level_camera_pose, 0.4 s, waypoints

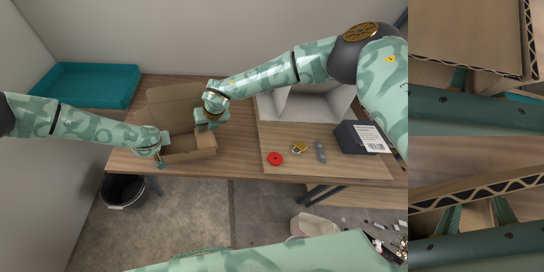R 11 524 410, -13 97 20, 97 8 23, 48. L -184 564 386, -12 82 57, -98 0 -20, 24. Base. Head -9 54. Camera 586, 0 81 58, 100 0 0
R503631353487597520597508523048 L454641346488582557402500480024 B500500500 E500500

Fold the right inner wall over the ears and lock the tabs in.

R503637354492591541598499522029 L453643347488580558402499480024 E496499
